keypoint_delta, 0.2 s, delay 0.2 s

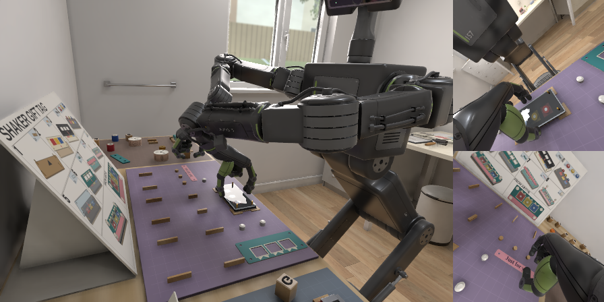R -108 292 804, -1 100 0, -91 -1 -41, 14, tips 17 26 106, 17 68 107, 6 43 74, -10 40 66, -21 39 60. L 38 313 635, 0 100 4, -91 2 -41, 59, tips 15 -9 124, 24 -83 125, 6 -83 125, -10 -40 66, -21 -39 60. Base. Camera 345, 1 31 95, 100 -5 0

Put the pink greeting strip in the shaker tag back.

R500524500503499502495499498i500500500m500500500r500500500l501500500 L499487499505500502496500499t500500500i500500500m500499500r500500500l500500499 B500500500
